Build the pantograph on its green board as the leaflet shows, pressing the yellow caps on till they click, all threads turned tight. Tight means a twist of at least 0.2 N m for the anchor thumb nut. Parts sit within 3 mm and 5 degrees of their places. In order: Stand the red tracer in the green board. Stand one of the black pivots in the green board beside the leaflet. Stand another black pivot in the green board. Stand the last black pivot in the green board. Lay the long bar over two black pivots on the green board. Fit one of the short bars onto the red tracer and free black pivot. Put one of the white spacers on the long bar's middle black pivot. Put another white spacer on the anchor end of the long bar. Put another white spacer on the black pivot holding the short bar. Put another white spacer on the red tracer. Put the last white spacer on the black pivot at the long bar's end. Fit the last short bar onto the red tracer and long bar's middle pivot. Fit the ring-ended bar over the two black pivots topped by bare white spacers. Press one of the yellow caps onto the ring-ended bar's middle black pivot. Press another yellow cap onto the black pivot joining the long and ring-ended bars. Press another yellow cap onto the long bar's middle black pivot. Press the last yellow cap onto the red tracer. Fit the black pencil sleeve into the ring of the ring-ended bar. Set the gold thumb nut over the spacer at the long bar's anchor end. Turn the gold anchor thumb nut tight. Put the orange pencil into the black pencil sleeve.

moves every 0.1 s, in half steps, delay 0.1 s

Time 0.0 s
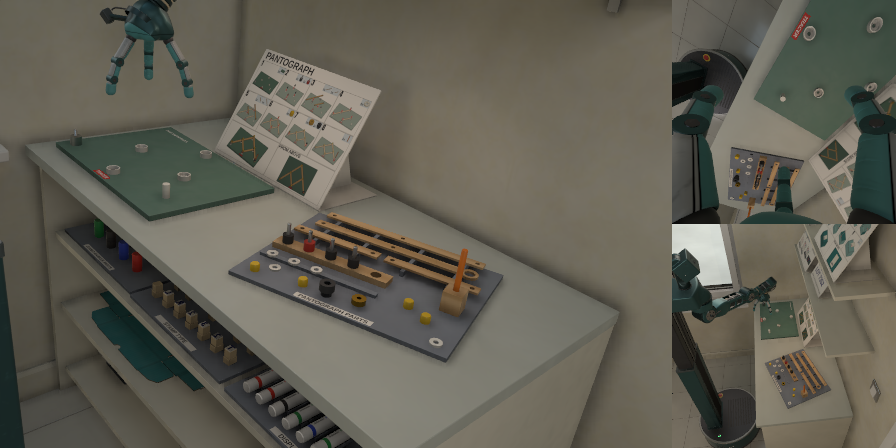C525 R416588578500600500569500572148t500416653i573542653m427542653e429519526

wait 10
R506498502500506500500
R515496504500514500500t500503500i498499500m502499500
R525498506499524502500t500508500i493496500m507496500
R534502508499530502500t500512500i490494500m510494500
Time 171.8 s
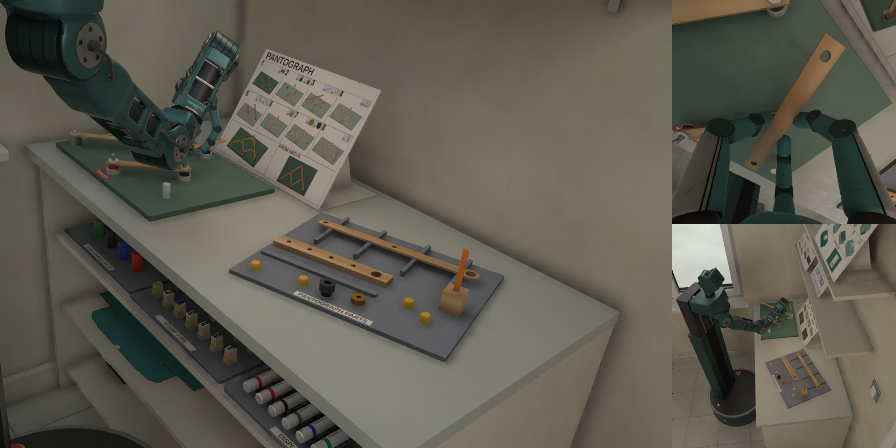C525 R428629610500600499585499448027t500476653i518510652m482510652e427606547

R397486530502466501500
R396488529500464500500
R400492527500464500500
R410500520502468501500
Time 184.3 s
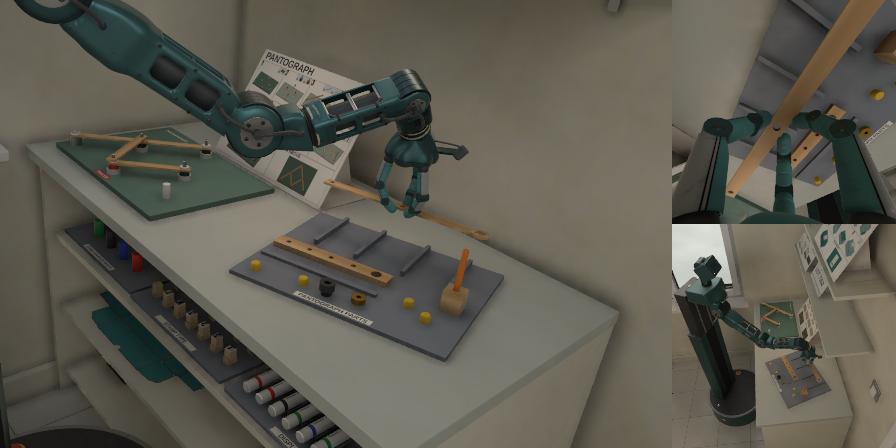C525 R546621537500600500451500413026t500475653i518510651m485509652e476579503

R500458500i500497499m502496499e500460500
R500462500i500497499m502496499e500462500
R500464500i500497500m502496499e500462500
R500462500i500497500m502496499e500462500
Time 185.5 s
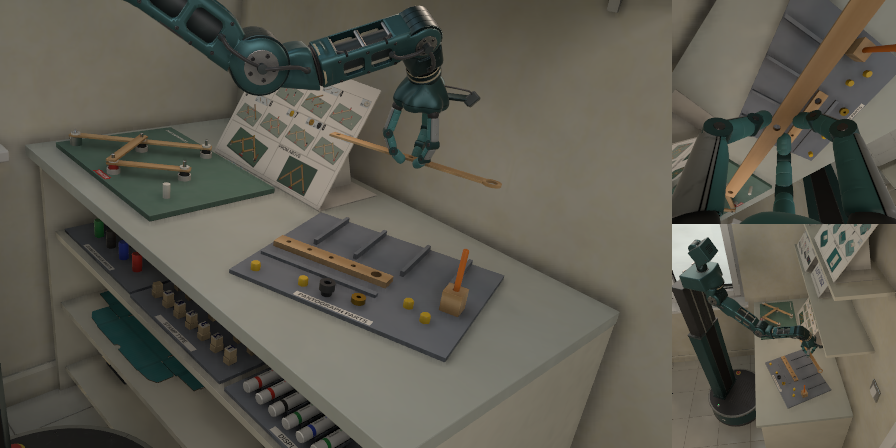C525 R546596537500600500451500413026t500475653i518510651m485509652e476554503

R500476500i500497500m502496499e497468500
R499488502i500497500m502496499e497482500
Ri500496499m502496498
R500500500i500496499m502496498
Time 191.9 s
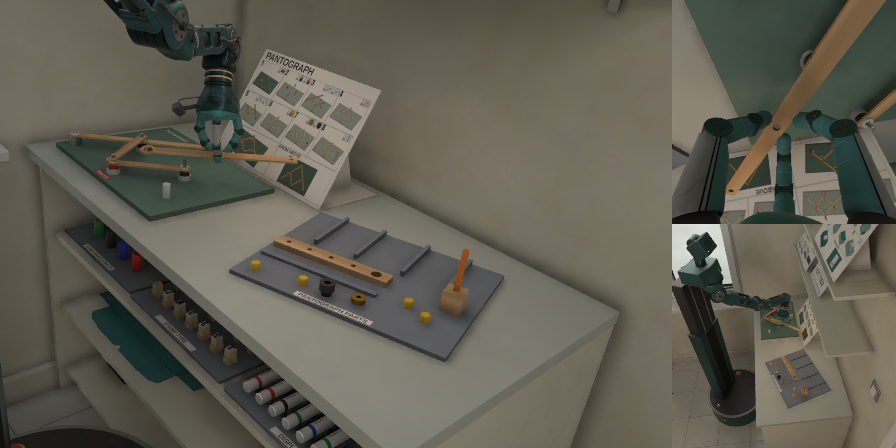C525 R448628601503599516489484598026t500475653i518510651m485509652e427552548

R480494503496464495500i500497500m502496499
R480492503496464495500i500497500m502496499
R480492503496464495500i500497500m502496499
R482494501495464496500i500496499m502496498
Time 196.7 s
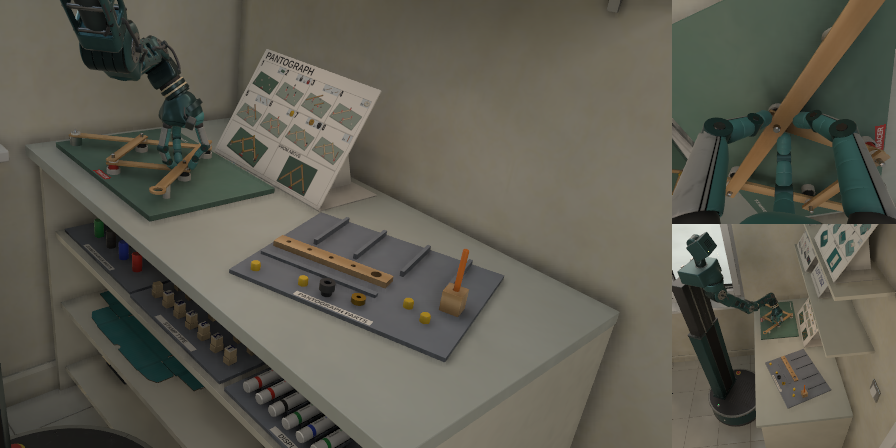C525 R427638602500600500400500510026t500475653i518510652m485509652e409563540

Rt500499500i501500500m499500500
Rt500499500i501501500
Rt500499500i502501500m498501500
Rt500498500i503502500m498501500
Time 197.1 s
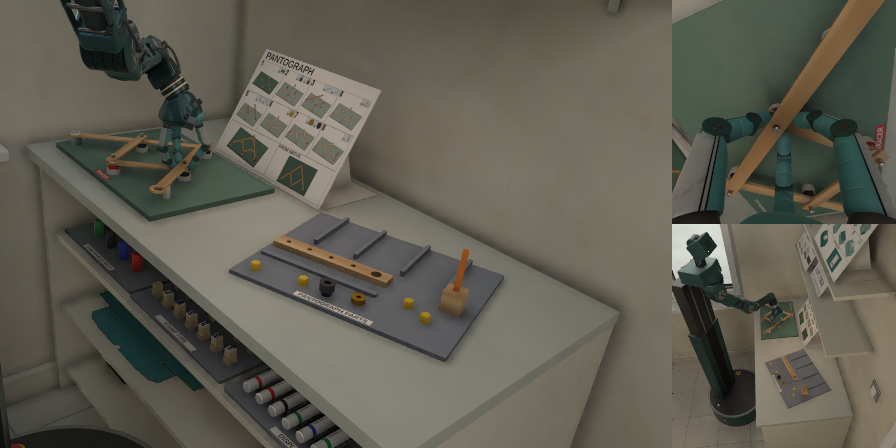C525 R427638602500600500400500510029t500473653i519511652m484509652e409563540

Rt500496500i505503501m495503500
Rt500495500i506503501m491505500
Rt500498500
Rt500501499
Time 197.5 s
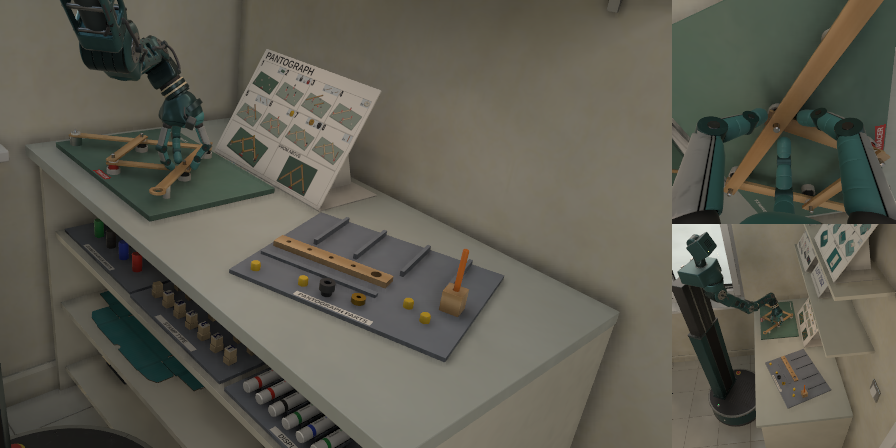C525 R427637602500600500400500510042t500468653i525514652m476514652e409563540

Rt500502500
R500486500t500501500
R501466498t500501500i499499500m501499500
R515452486t500505500i496498500m504498500
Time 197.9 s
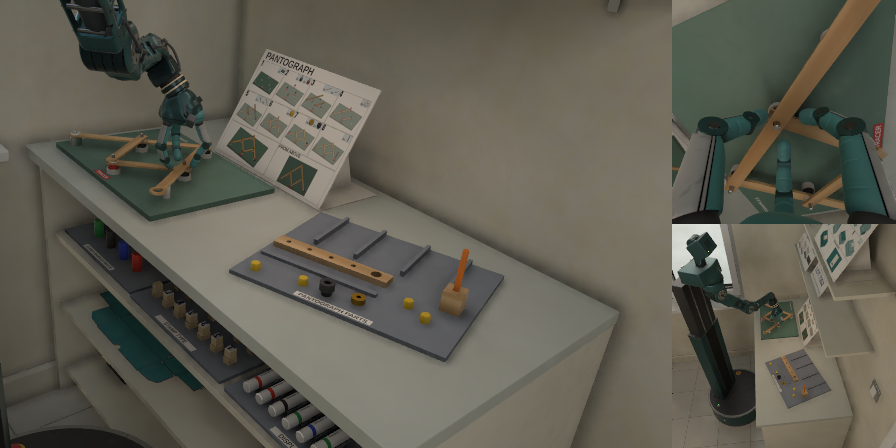C525 R427634602500600500400500510043t500470653i525515652m474515652e409564539

R534444468
R554446448500502500500t500505500i496498500m504498500
R569454434t500505500i496498500m504498500
R577462428500502500500t500503499i497498499m503498499
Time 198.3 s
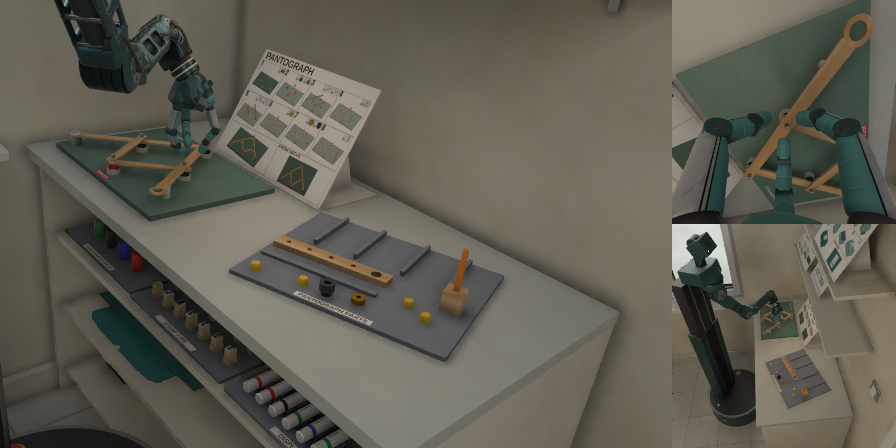C525 R435624594500600500401500511033t500475653i521512652m478513652e411569532

R579468424t500501500i499499500m501500500
R579472424498502499500t500501499i498499499m502499499
R579474424498504499500t500504499i495497498m505497498
R579476424t500499500i500500501m499500500
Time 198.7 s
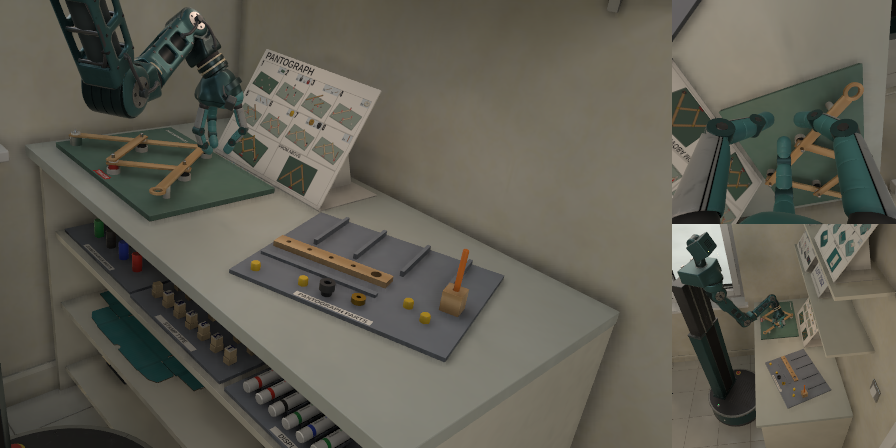C525 R452617578500600501401500512027t500478652i519511652m481511652e417575519

R579478424t500502499i497498499m503498499
R580480427500502500500t500499501i502501501m498501501
R581482426498504499500
R579484424498504499500t500499501
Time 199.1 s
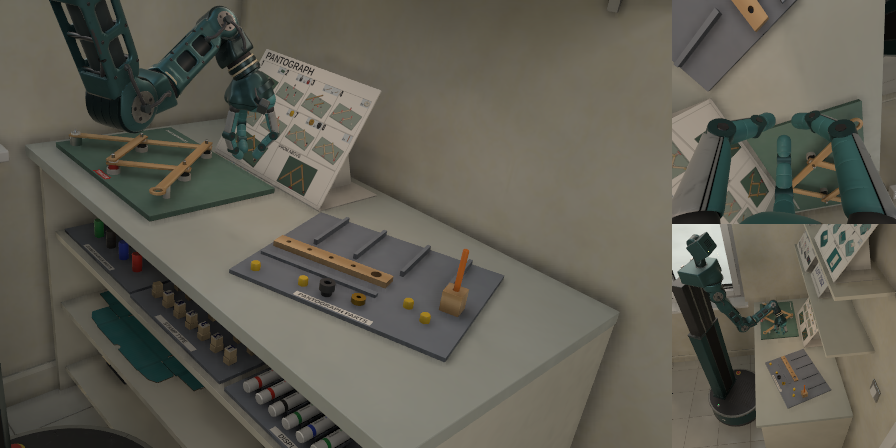C525 R470612561499600501401499514024t500479652i517510652m482510651e422578511

R579486424m499500501
R581486426500502500500
R581486426
R582486424500504497500
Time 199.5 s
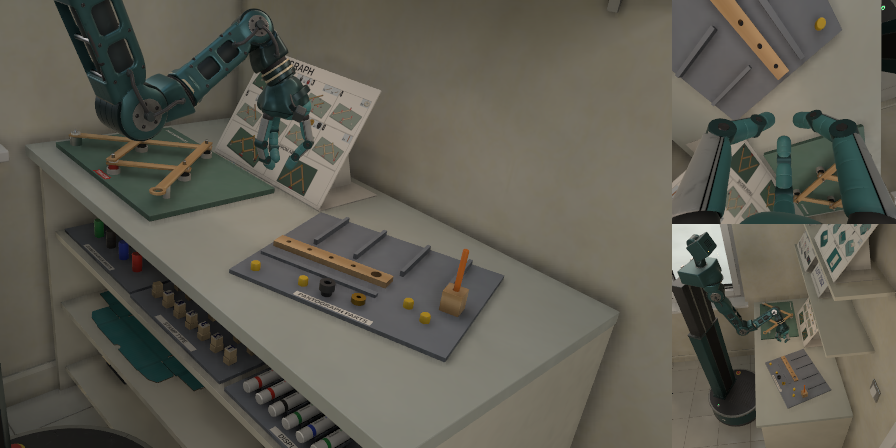C525 R487609545499600501401499516027t500479652i518511652m481511652e428579505

R582488424500504497500
R581490426
R581488426498502499500
R579490424498504499500
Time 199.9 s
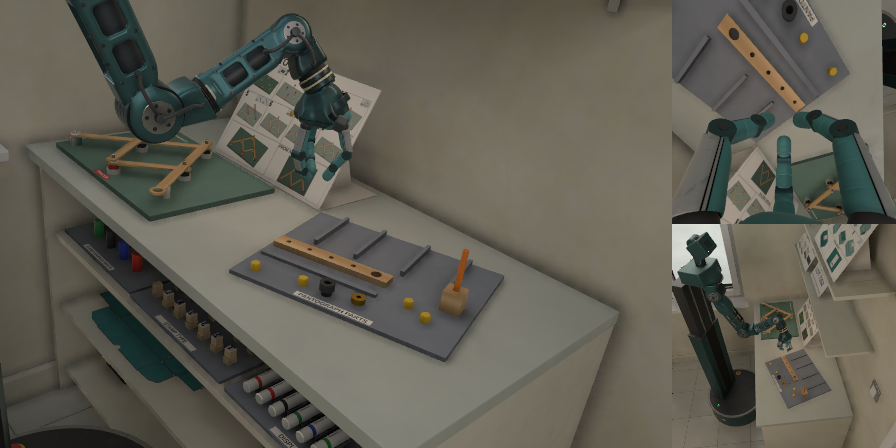C525 R505606528500600501402500518027t500479652i518511652m481511652e436577501

R580492423
R582492424500502500500
R582492424500504500500
R582494424
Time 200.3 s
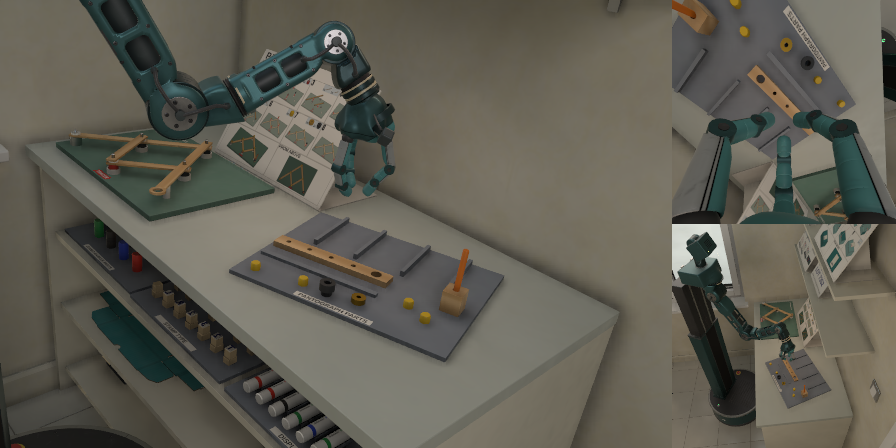C525 R523604511499600500402499520027t500479652i518511652m481511652e447573497

R579498424500502497500
R579500424500502497500
R581504426500504497500
R578512429
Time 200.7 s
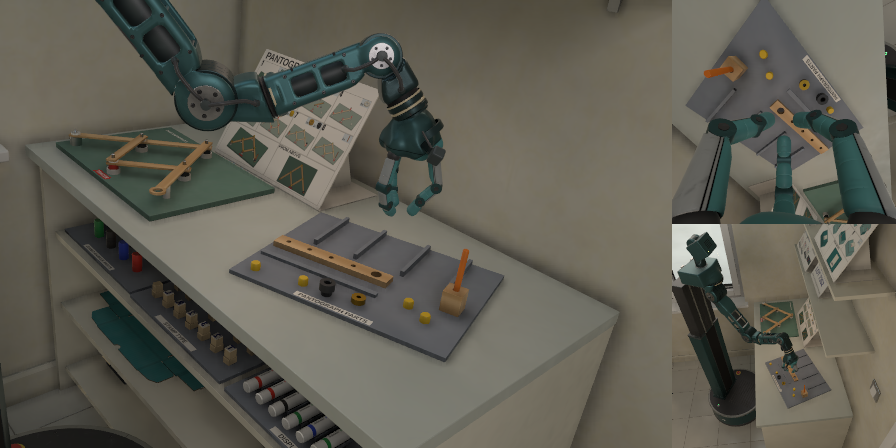C525 R541604495499600500402499522027t500479652i518511652m481511652e459566491

R573520432
R553528450498502499500
R530532473
R512524491
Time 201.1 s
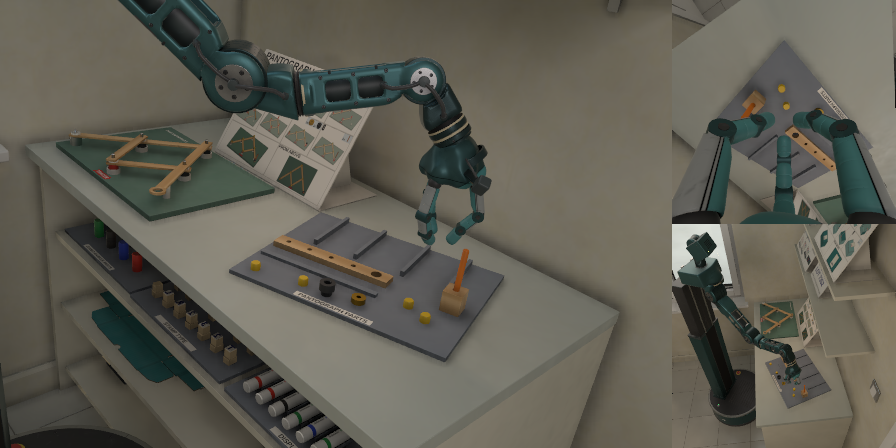C525 R554609482499600500403499524027t500479652i518511652m481511652e471556485

R501510498
R499502502
hold
hold
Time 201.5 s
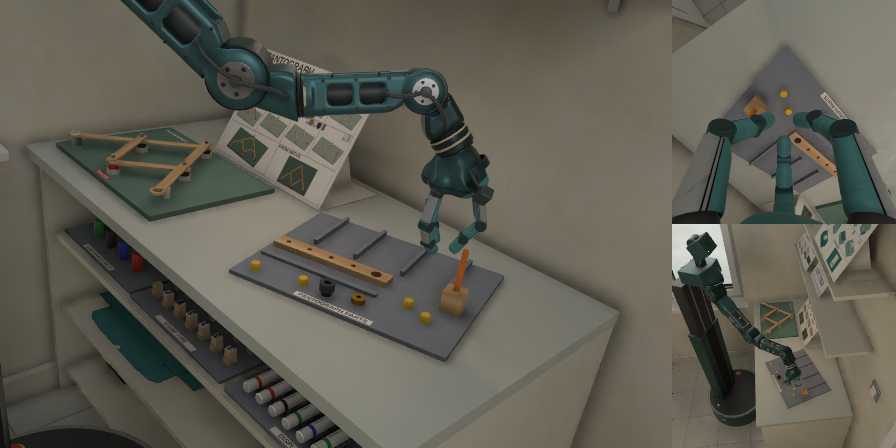C525 R555611481500600500403500524027t500479652i518511652m481511652e472555485

hold
hold
R500500503
hold
hold
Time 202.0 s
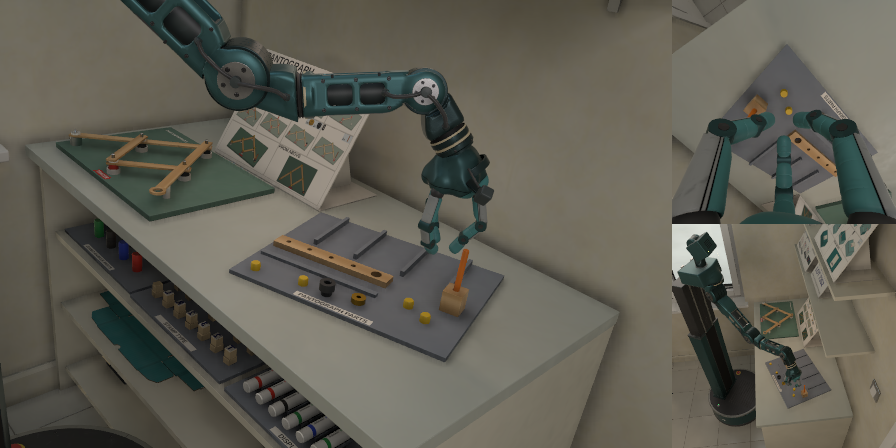C525 R555612481500600500403500524027t500479652i518511652m481511652e472555485

hold
R500502500
R500512500e500514500
R500528500e500530500
R500542500e500540500
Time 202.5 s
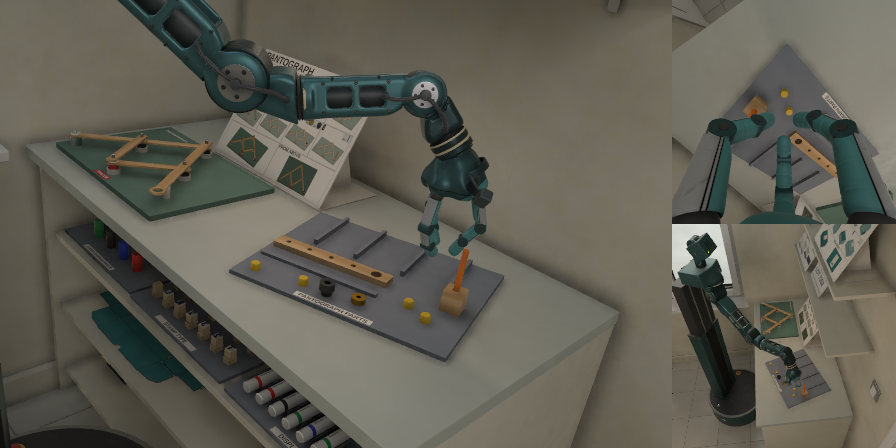C525 R555615482500600500403500524027t500479652i518511652m481511652e472558485

R500552500e500542500
R500550500e500542500
R500544500e500542500
R500538500e501542498
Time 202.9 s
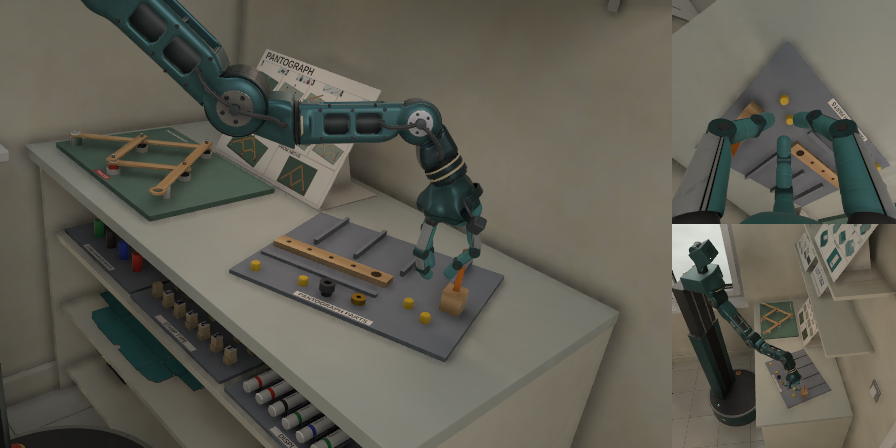C525 R555624482500600500403500524027t500479652i518511652m481511652e472565485

R500540500e500542500
R500538500e500542500
R500530500e500542500
R500516500e500528500
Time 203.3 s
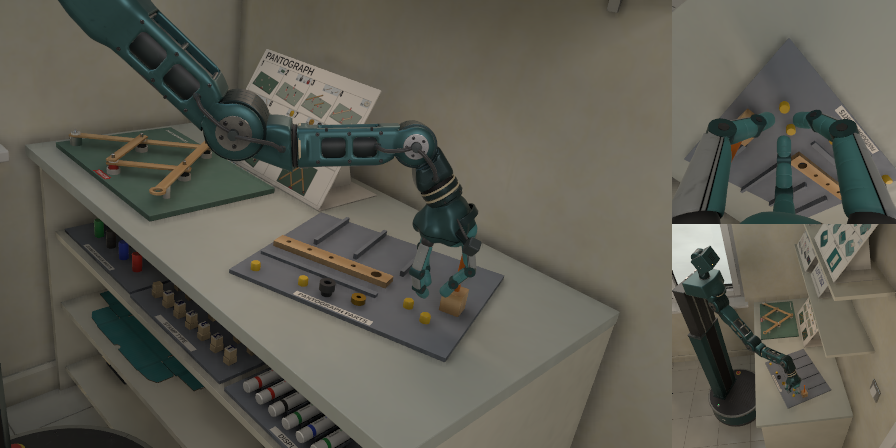C525 R555633481500600500403500524027t500479652i518511652m481511652e472574485

hold
hold
hold
hold
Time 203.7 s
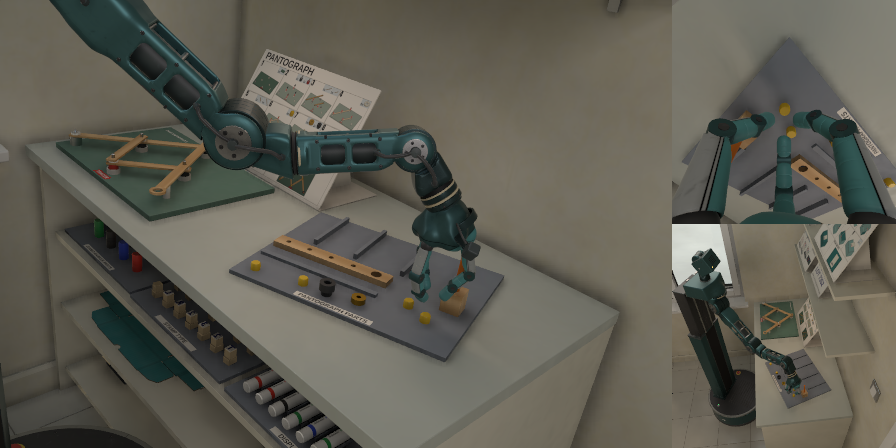C525 R555634481500600500403500524027t500479652i518511652m481511652e472578485

R498518499
R497536498
R497540498
R498536499
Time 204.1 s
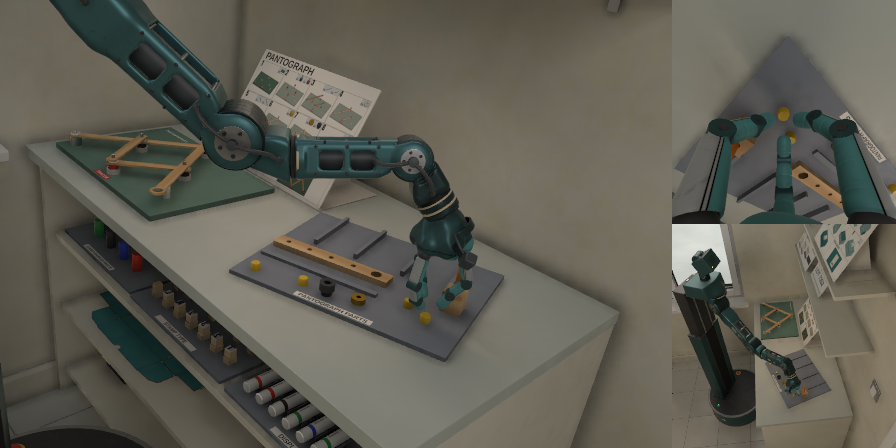C525 R555640481500600500403500524027t500479652i518511652m481511652e472578485

R500530500
R500524500
R500514500
hold
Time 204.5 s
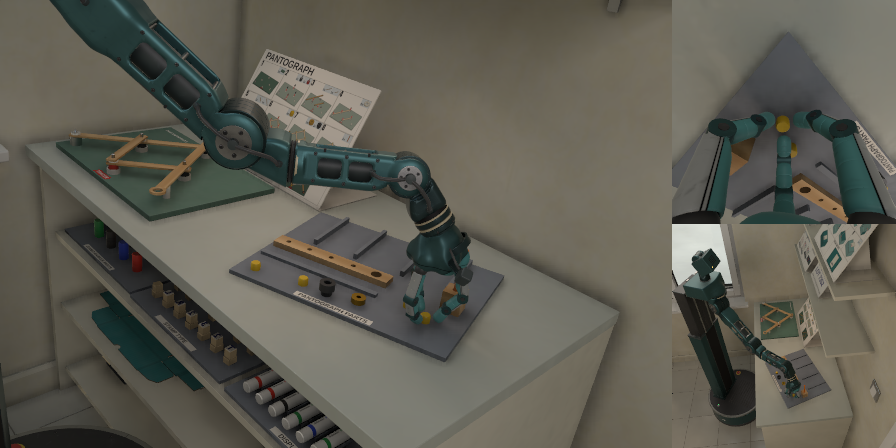C525 R555645481500600500403500524027t500479652i518511652m481511652e472578485

hold
R500500500t500503500i498499500m502499500
Rt500505500i496498500m504498500
Rm504498500
Rt500505500i496498500m504497500
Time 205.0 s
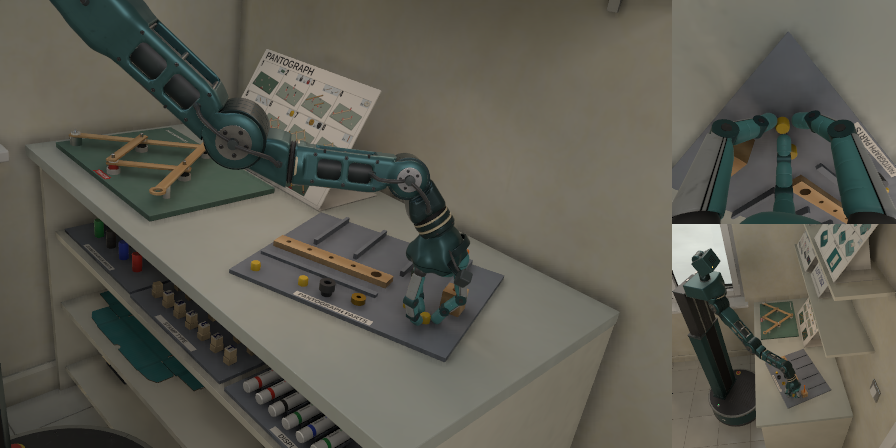C525 R555645481500600500403500524020t500483652i516509652m484509653e472578485

Rt500505500i496498500m504497500
Rt500505500i496498500m505497500
Rt500501499i498499499m503498499
Rt500505497i493496496m508496495
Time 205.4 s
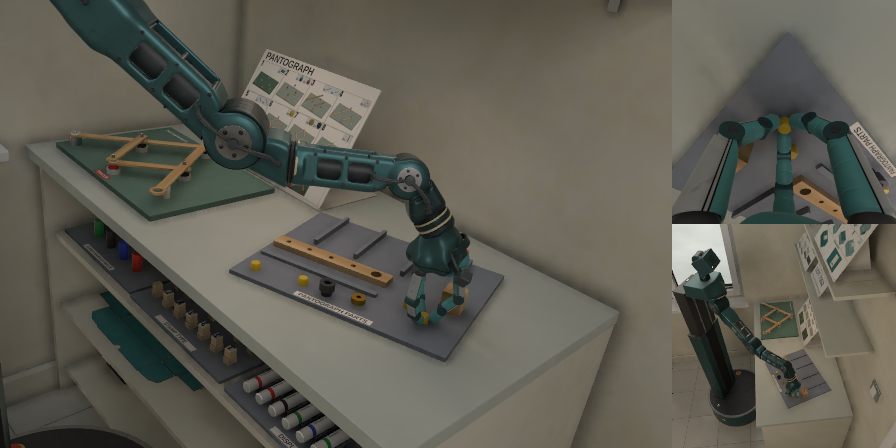C525 R555645481500600500403500524015t500485653i514508653m486508654e472578485

Rt500509495i488493493m513493492
Rt500511494i487492492m514492491
Rm513493493
Rt500510495
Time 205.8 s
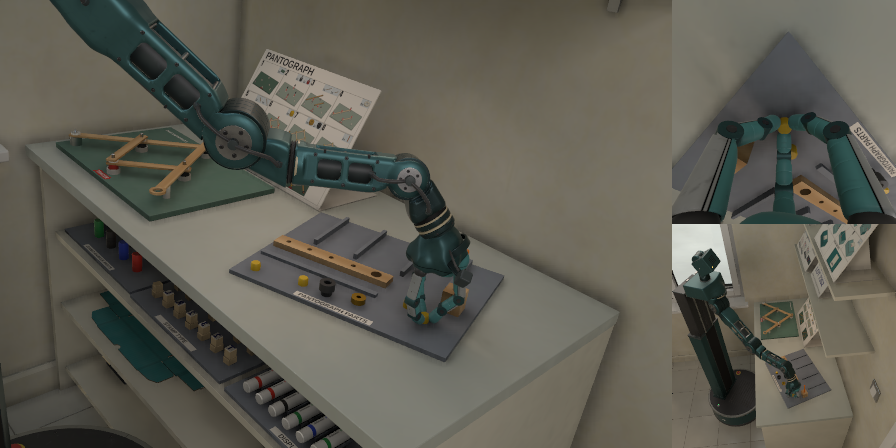C525 R555645481500600500403500524012t500486652i513507652m487507652e472578485

hold
hold
R494480505
R484458515
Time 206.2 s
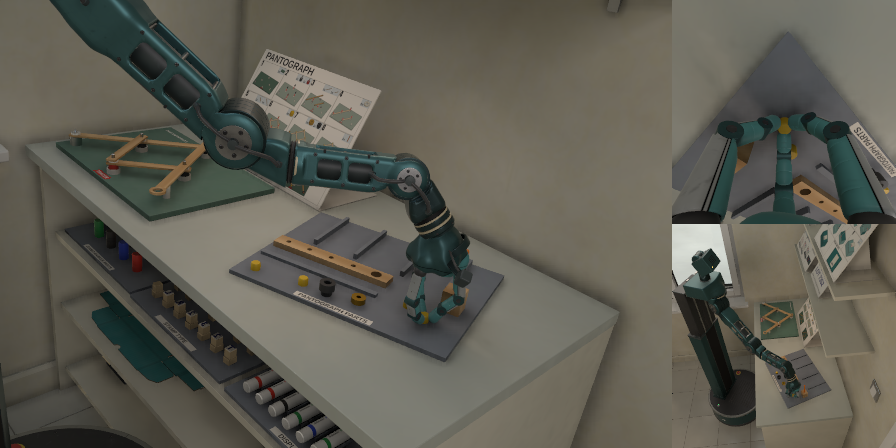C525 R554645481500600500403500524012t500486652i513507652m487507652e472578485

R461450538500496500500
R440454557500492500500
R428462569502492501500
R424470571502492501500
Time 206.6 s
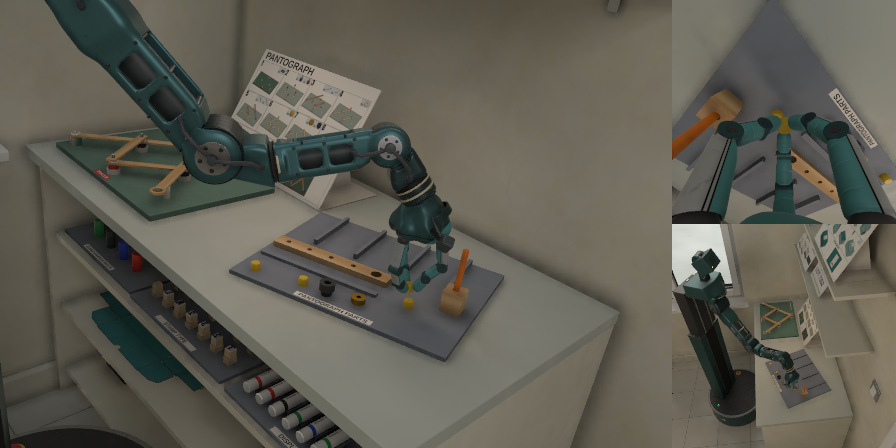C525 R543633492501600500402501520012t500486652i513507652m487507652e461588489

R423476572500492503500
R422480574500492503500
R424480575499492502500
R422482577499490502500
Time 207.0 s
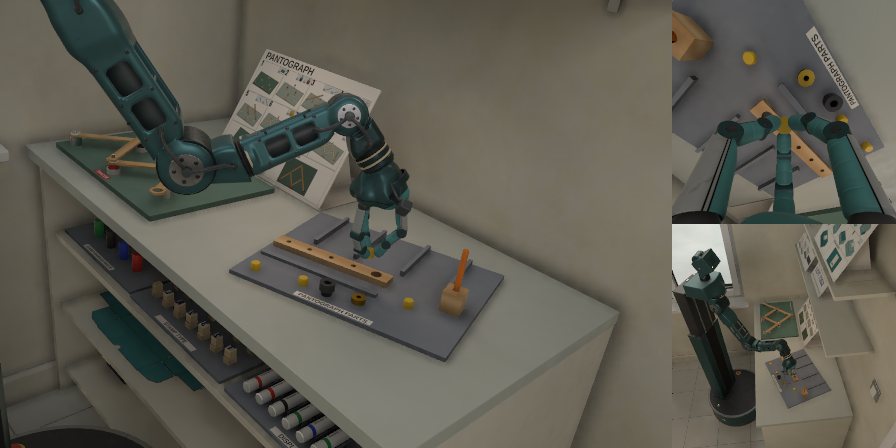C525 R526628508501600500401501514012t500486652i513507652m487507652e449595495

R422486577500490503500
R422488574502492501500
R422488574502492501500
R421488576500490503500
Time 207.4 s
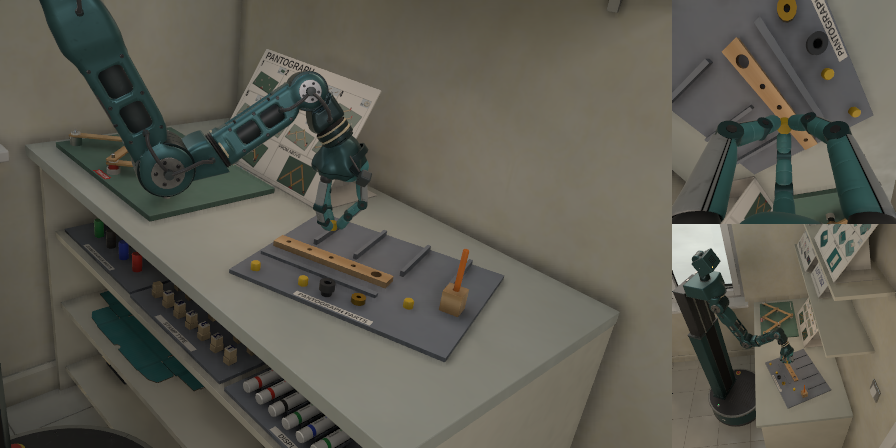C525 R511626523501600500400501508012t500486652i513507652m487507652e441598499

R424490575500490503500
R424492575500490500500
R421492576500490500500
R422492574500490503500
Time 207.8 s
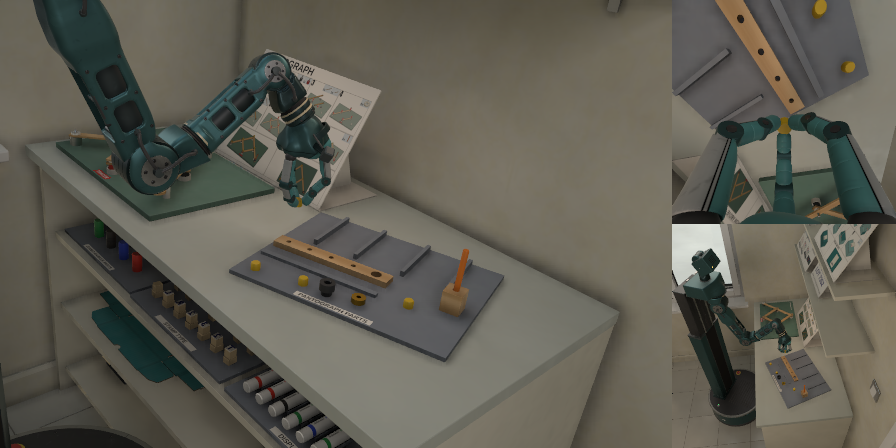C525 R494623539501600500400501500012t500486652i513507652m487507652e433600503

R424492575500492503500
R424492575502492501500
R422494577502490501500
R424496575500490500500
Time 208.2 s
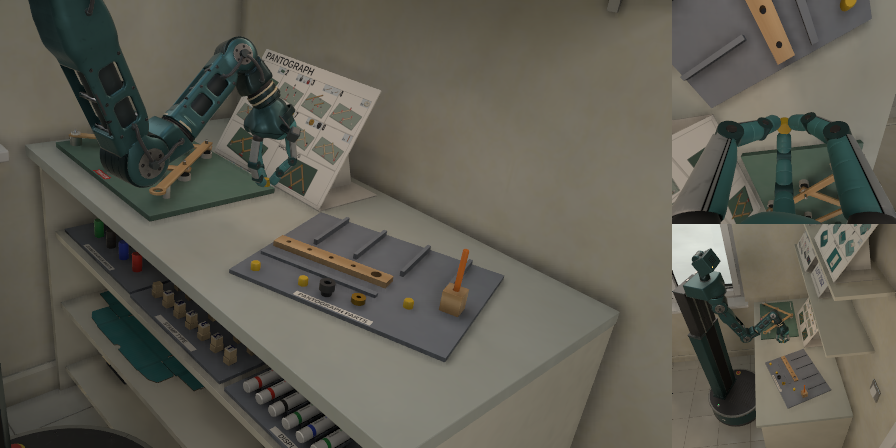C525 R477622556501600500400501493012t500486652i513507652m487507652e427600509

R424496575499490502500
R422496574500490503500
R422498574502490501500
R421500576502490501500
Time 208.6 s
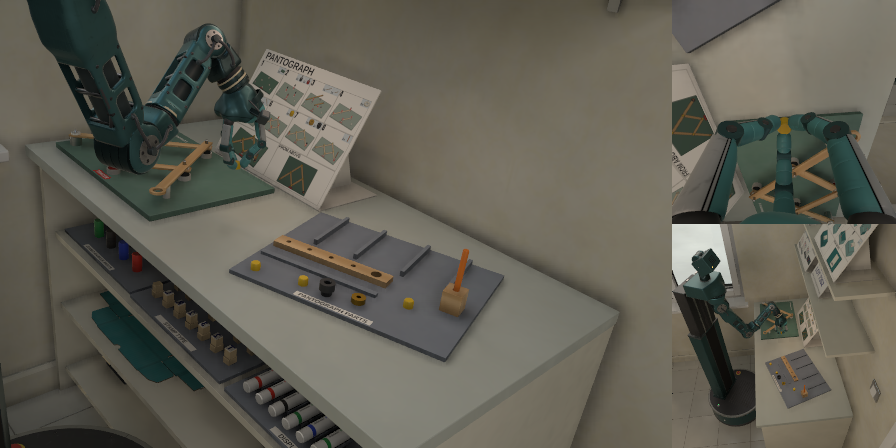C525 R460621572500600500401500486012t500486652i513507652m487507652e422599517

R422502577502490501500
R424504575500490500500
R425508574500490500500
R426512572502490501500
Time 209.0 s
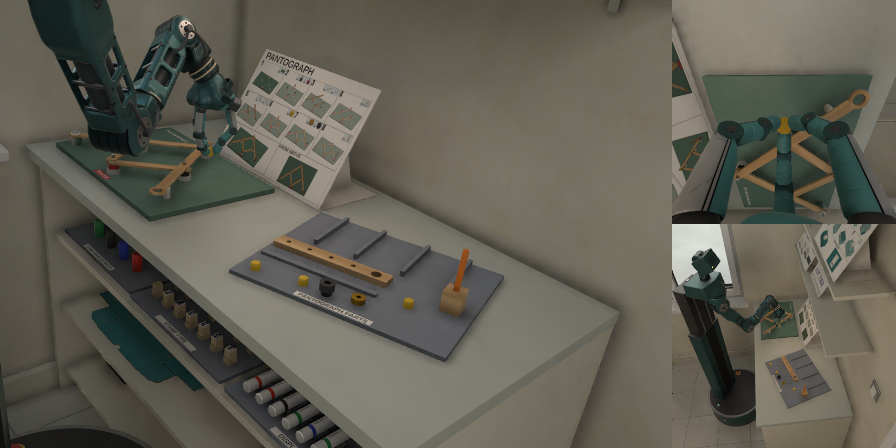C525 R443622589501600500402501478012t500486652i513507652m487507652e416595526

R433520562502492501500
R447526550502494501500
R466526532
R484522515502498501500
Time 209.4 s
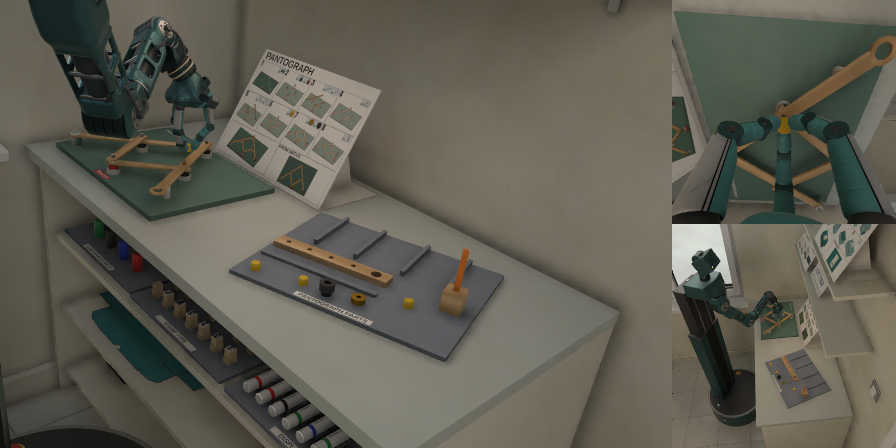C525 R430626601500600500404500473012t500486652i513507652m487507652e411590534

R495514506
R499510502
hold
Ri488492493
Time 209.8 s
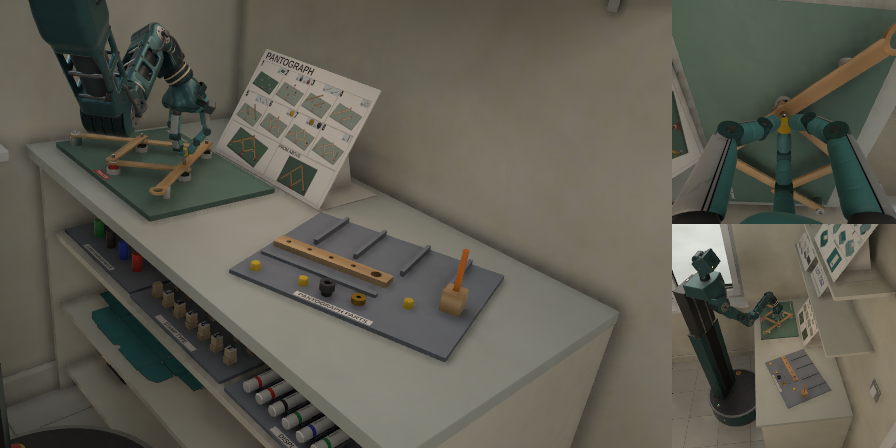C525 R429629603500600500404500472012t500486652i513507652m487507652e410590534

Ri488492493
Ri488492493
Ri488492493
Ri488492493
Ri488492493
Ri488492493
Ri488491493
R500500497i488491493
Ri488491493
Ri488491493
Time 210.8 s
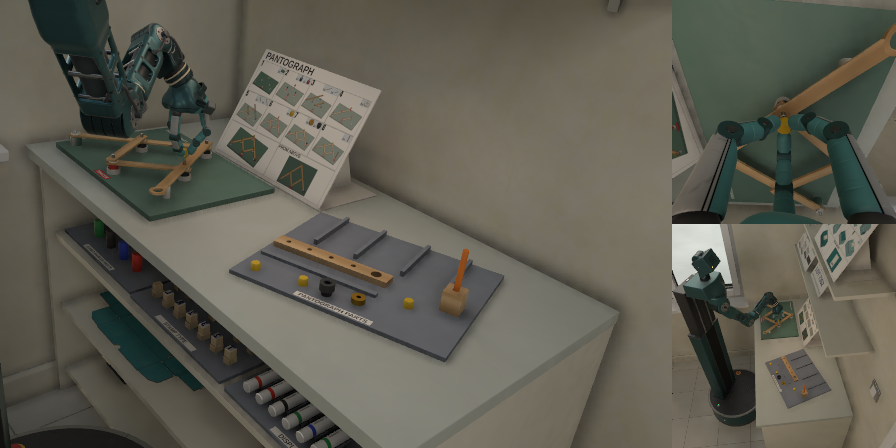C525 R428630602500600501404500472012t500486652i513507652m487507652e410590534

Ri488491493
Ri488491493
R502502501i488491493
R502506501i488491493
R502510501i488491493
R503512500i488491493
R501512498i488491493
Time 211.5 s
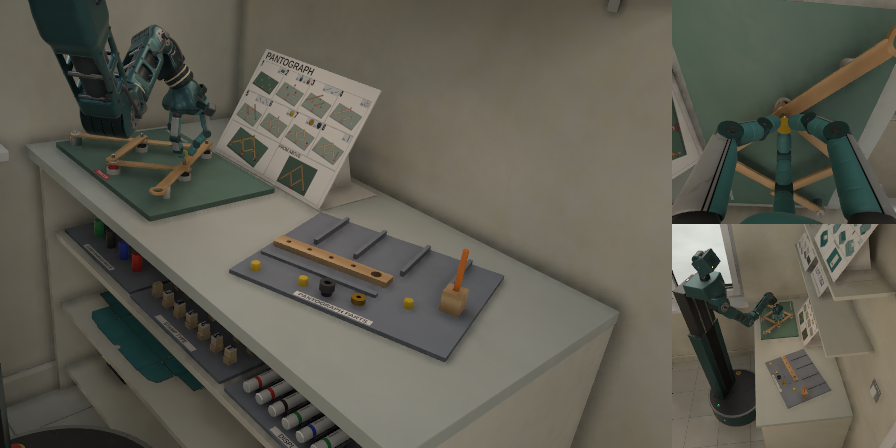C525 R429631603500600500404500472012t500486652i513507652m487507652e410590534

R500510500i488491493
R500510500i488491493
R500512500i488491493
R500512500i488491493
